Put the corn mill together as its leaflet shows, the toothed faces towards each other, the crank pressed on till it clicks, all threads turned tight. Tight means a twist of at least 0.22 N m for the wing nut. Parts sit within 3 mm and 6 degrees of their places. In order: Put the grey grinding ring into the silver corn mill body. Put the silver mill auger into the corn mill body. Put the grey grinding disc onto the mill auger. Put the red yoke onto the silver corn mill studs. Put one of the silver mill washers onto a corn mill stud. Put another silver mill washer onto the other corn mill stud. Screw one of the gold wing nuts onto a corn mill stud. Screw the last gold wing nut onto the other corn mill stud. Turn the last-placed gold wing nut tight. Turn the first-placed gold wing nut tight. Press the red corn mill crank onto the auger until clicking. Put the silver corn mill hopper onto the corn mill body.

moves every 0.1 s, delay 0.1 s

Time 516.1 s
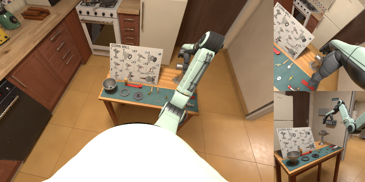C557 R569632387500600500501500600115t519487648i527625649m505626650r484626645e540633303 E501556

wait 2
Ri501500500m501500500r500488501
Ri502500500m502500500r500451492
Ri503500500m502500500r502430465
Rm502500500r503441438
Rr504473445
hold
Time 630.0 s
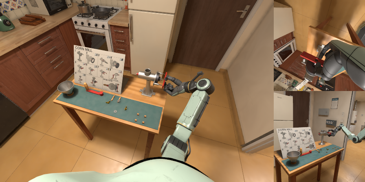C549 R543643395421497561500600505008t525537629i525574631m508555575r487552567e542646289 E531549

R497499501
R497500500
R497500500
R498499501
R497500501
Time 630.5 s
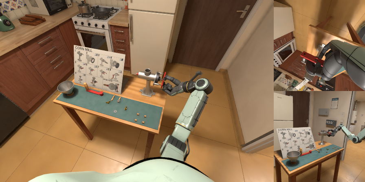C549 R542643395421497561500600505008t525537629i525574631m508555575r487552567e541646289 E531549

R496500501
R496500501
R495500501
R495500502
R493500502
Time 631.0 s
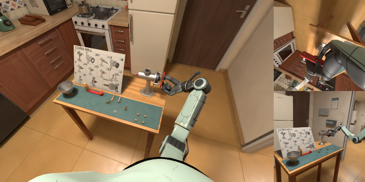C549 R540643396421497561500600505008t525537629i525574631m508555575r487552567e539647289 E531549

R492500502t501521489i503480487
R493500502
hold
hold
Rt501516492i503484491
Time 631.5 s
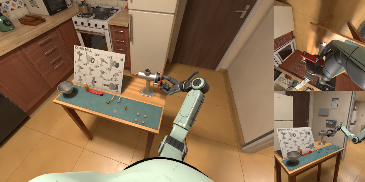C549 R538643397421497561500600505008t524537629i524574631m508555575r487552567e539647289 E531549

Rt500506498i501494498
Rt500499500i500501500
hold
R497500501t500499500
Rt500499500i500501500
R499500500t500496501i500503500
Rt499492501i499508500m500499504r500498503
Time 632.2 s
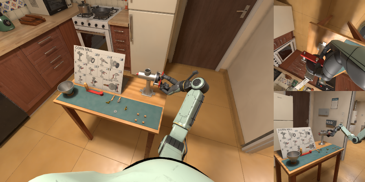C549 R538643397421497561500600505012t524534629i524576631m508555575r487552567e539647289 E531549

Rt498492500i499508499m500499507r500497507
Rt498498499i499504500m500500507r500497508
Rm500500507r500499507
Ri500499500m500499506r500500503
Rt500501500m500499505r500500504
